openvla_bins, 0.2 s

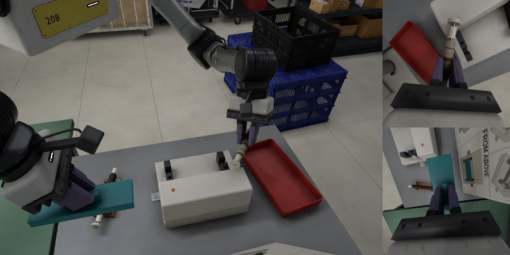R -173 104 420, 42 61 67, 21 66 -73, 13. L 134 26 651, -4 95 32, -88 -18 44, 16. Base. Camera 583, -1 -74 -67

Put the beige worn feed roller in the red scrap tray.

128 128 128 128 128 128 1 143 127 132 130 105 111 0 128 128 128
